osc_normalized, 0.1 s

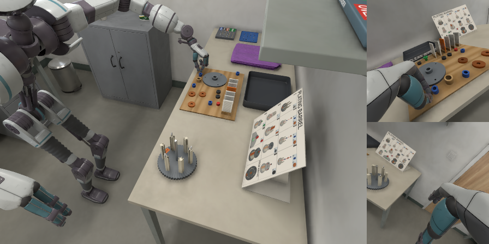R 515 -496 340, 0 0 -100, 100 0 0, 119, tips 21 -14 152, 30 130 154, 6 130 155. L 679 634 42, 5 -25 -97, -98 18 -9, 0, tips 22 -47 152, 25 -66 154, 9 -54 91. Base. Camera 915 -585 844, -20 65 -73, 96 27 -2

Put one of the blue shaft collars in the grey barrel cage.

[0.000, 0.000, 0.000, 0.000, 0.000, 0.000, -1.00, 0.000, 0.000, 0.000, 0.000, 0.000, 0.000, 0.000, 0.000, 0.000, -0.004, -0.005, 0.014, 0.000, 0.000, 0.000, 0.99, -0.012, 0.102, 0.035, -0.017, -0.119, 0.040, 0.000, -0.001, 0.029, 0.000, 0.000, 0.000]
